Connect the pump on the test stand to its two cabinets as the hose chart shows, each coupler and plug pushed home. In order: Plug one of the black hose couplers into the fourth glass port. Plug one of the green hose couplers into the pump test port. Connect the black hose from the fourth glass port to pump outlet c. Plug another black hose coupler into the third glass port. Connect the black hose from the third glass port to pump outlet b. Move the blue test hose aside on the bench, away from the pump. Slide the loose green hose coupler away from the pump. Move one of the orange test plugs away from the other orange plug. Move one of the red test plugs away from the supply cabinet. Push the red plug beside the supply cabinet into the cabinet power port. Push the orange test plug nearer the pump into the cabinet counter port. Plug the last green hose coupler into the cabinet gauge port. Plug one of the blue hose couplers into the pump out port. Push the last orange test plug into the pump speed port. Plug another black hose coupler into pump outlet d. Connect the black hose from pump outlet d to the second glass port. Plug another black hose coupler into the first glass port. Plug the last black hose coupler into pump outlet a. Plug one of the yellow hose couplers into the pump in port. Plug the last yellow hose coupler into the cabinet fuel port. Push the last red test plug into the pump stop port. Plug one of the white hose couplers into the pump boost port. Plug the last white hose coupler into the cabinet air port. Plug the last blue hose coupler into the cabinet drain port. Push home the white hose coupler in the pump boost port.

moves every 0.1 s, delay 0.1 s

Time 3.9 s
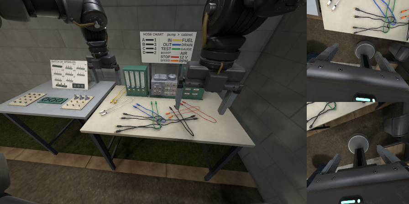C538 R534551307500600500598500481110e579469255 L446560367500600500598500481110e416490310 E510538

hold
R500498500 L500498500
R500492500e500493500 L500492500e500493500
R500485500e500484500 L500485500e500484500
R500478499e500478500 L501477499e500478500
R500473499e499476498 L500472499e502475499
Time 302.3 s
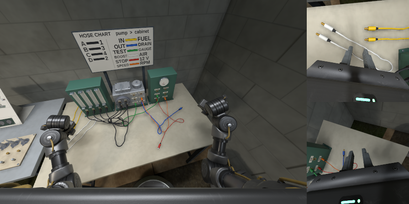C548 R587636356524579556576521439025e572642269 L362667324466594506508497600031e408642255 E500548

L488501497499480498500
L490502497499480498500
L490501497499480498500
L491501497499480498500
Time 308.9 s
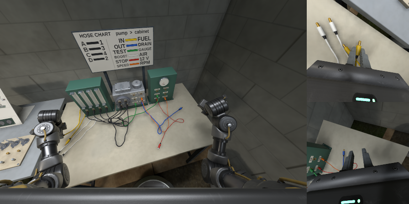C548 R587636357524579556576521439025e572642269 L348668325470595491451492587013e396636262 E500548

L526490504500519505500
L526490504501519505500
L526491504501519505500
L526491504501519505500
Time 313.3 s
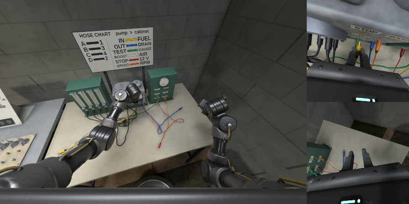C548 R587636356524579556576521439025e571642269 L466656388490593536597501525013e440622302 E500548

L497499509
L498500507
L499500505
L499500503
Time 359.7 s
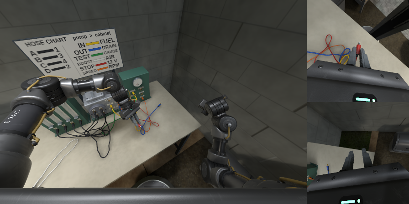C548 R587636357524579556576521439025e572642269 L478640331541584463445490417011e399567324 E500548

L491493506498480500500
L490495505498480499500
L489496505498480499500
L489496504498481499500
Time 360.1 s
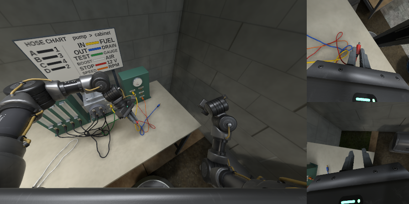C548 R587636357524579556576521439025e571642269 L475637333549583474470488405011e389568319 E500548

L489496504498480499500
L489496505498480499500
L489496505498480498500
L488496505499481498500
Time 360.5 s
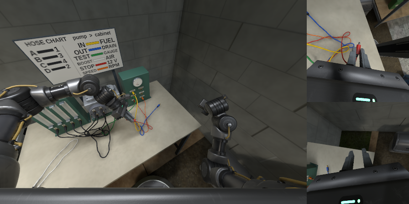C548 R587636357524579556576521439025e571642269 L470635335556582486497485401011e380570312 E500548

L488497505499480498500
L488497505499480499500
L488496505499480499500
L488496505499481498500
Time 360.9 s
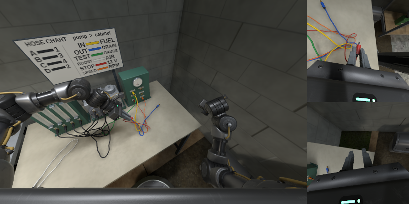C548 R587636357524579556576521439025e571642269 L466634337560580501524483404011e372572305 E500548

L488496505499480498500
L487496505499480498500
L488496506499481498500
L487498507499481498500e489498487
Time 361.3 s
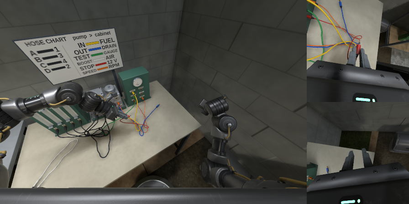C548 R587636357524579556576521439025e571642269 L461632340559579516549481415011e366573298 E500548

L487500508499480498500
L487501510499480498500
L486503512499480498500
L486504514498480498500
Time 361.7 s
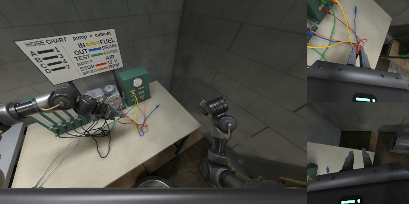C548 R587636357524579556576521439025e572642269 L456632343555577531569478431011e362573294 E500548

L486505515498480498500
L486505515498480498500
L485506514499480498500
L485506514499480497500
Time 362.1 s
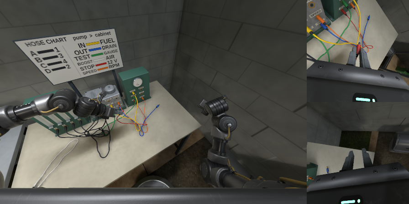C548 R587636357524579556576521439025e572642269 L450634349547577543585474454011e361575292 E500548

L485505515499481497500
L485505515499480497500
L485505514499480498500e503501504
L485505514500480498500e503501504
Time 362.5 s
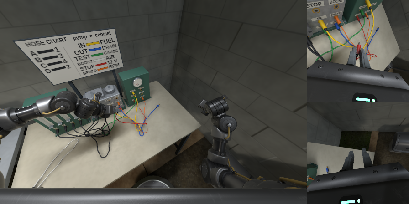C548 R587636357524579556576521439025e572642269 L444636355537576553593469479011e361577291 E500548

L485505514500481497500
L485505513500481497500
L485505513500480497500
L485505514500480497500
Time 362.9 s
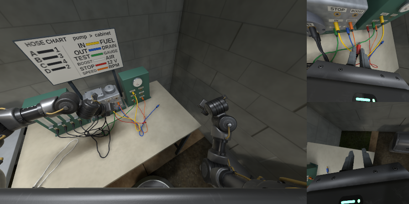C548 R587636357524579556576521439025e572642269 L438638361525575561594465505011e362578292 E500548

L485505514500480498500
L485505513501481498500
L486505512501482498500
L488504510501485498500
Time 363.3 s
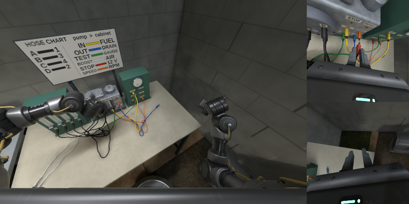C548 R587636357524579556576521439025e572642269 L432640366510574566587462530011e366580296 E500548

L491503507501489498500
L494502504500493499500
hold
hold
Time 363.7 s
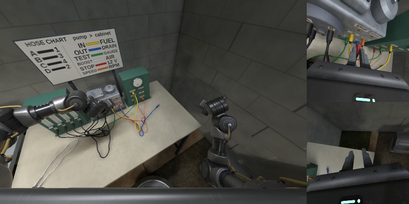C548 R587636357524579556576521439025e572642269 L428642369501574568580459544011e368581297 E500548

L500500500500499500500
hold
hold
hold
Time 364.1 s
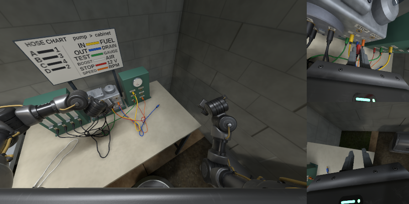C548 R587636357524579556576521439025e572642269 L428642370500574568579459545011e369581298 E500548

L498500502
L495500505e497496499
L491501508
L489501510
L489501511
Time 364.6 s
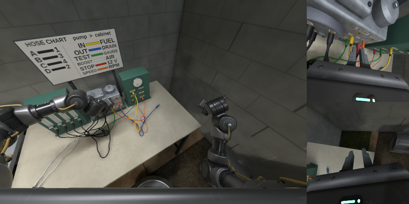C548 R587636357524579556576521439025e572642269 L426642371500574568579459545011e368580298 E500548

L490500511
L492500510
L494500508
L496500506
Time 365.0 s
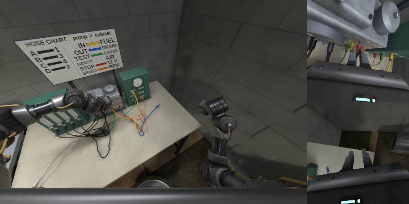C548 R587636357524579556576521439025e572642269 L422643376500574567579459545011e367580297 E500548

L496500506
hold
hold
hold
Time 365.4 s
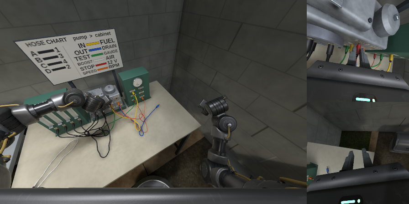C548 R587636357524579557576521439025e571642269 L421643378500574567580459545011e366580297 E500548

L499500501
L501500497
L505500492
L510499487
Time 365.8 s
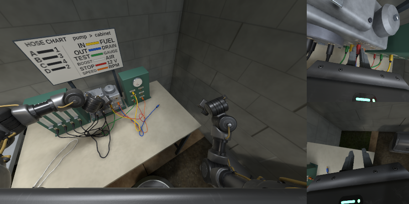C548 R587636356524579556576521439025e572642268 L421643376500574568579459545011e367580296 E500548

L513498483
L513498486
L510499490
L507500493
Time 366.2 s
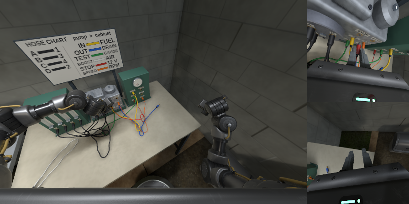C548 R587636357524579557576521439025e572642269 L426642371500574568579459545011e367581297 E500548

L504500496
hold
hold
hold
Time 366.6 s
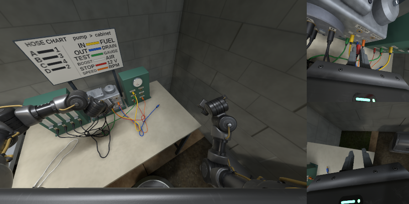C548 R587636357524579556576521439025e572642269 L427642370500574568579459545011e368581298 E500548

hold
L498500502
L495500505
L492500508e497496499
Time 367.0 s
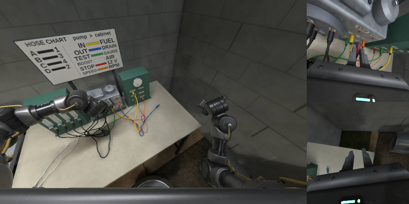C548 R587636357524579556576521439025e572642269 L427642370500574568579459545011e368581298 E500548

L490500510e497496498
L490500512e497497498
L491500511501500500500e498497498
L492500510e499499499
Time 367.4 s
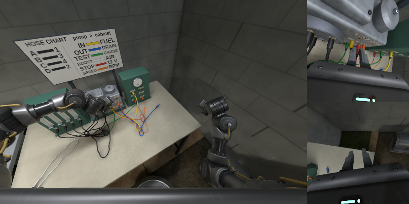C548 R587636357524579556576521439025e572642269 L423642374500574567579459545011e367580297 E500548

L494500508
L496500506
L497499505
L497499505
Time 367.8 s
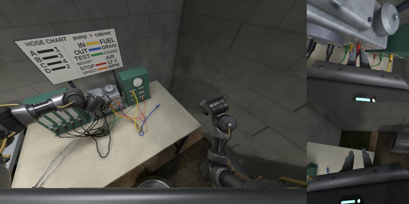C548 R587636357524579557576521439025e571642269 L421642377500574568580459545011e367580297 E500548

hold
hold
hold
L497500505502499501500
L497500506
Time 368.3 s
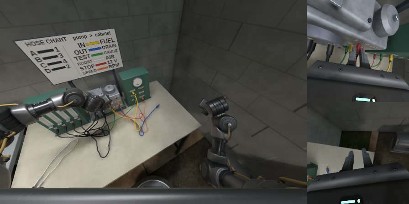C548 R587636357524579557576521439025e571642269 L421642377500574567580459545011e366579297 E500548

L495500509503498502500
L493500512503498502500
L493500512
hold
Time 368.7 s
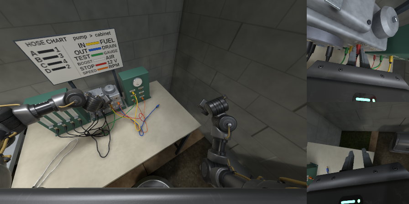C548 R587636357524579557576521439025e571642270 L420642379498573569580460544011e367580298 E500548

L496499506501499500500
L498499503500499499500
L499499501499500499500
L500499499
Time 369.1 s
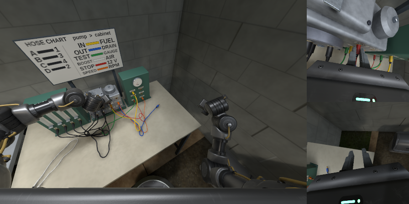C548 R587636357524579556576521439025e571642269 L420642378499573568580459545011e367580297 E500548

L501499499
hold
hold
L501499499500500500514
L500499499
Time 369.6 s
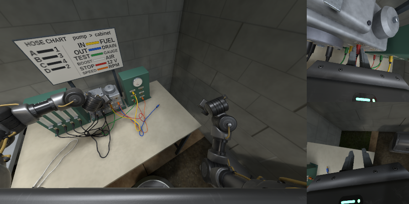C548 R587636356524579556576521439025e571642269 L421642378499574568580459545011e367580297 E500548

hold
hold
L500500500
hold
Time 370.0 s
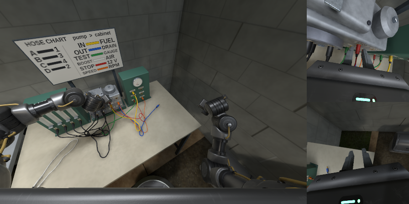C548 R587636357524579556576521439025e571642269 L421642378499574568580459545025e367580297 E500548

L500497497
L500490491
L501481483
L501474475
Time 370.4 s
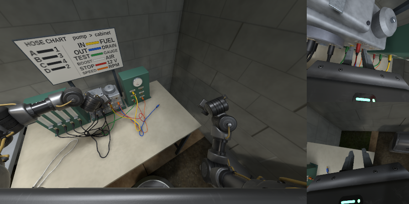C548 R587636356524579556576521439025e571642269 L421639376500574568580459545025e366579296 E500548

L504473475e498505495
L503479483e507533493
L500489490e513546492
L496495494e513540493
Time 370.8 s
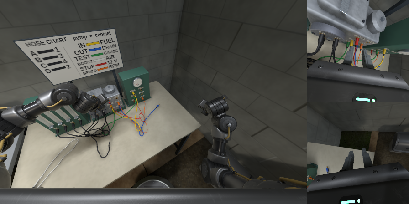C548 R587636357524579556576521439025e571642269 L422630368500573568580459544025e365582295 E500548

L496498496e509525495
hold
hold
hold
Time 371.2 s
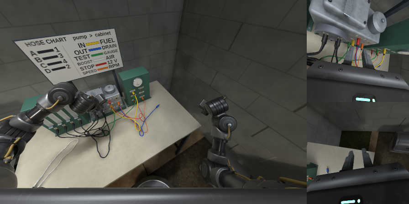C548 R587636357524579556576521439025e572642269 L421629366500573568580459545025e369593292 E500548

hold
L499501498500502500500
L498502496500505500500e491495490
L495503491500509501500e481491481
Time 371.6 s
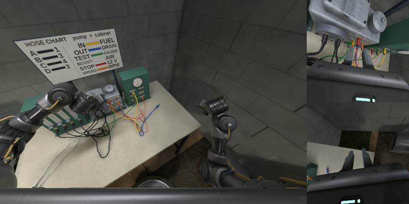C548 R587636356524579556576521439025e571642269 L420630366501574568580459543025e368593291 E500548

L493503488500513501500e477491473
L491505484499517502500e476496465
L490506482499519502500e477497462
L489506481500520502500
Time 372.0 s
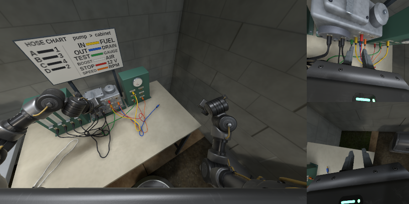C548 R587636357524579556576521439025e572642269 L418632361512574566588462528025e361590282 E500548

L489506481500520501500
L489506481500521502500
L489506481500521502500
L489507480500520502500
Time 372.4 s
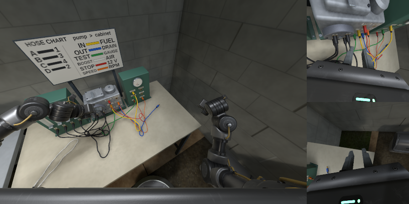C548 R587636357524579556576521439025e572642269 L413634353527575560593464502025e352586268 E500548

L489507480500520502500
L489507480500520502500
L489507480500520502503
L489506480500520502500
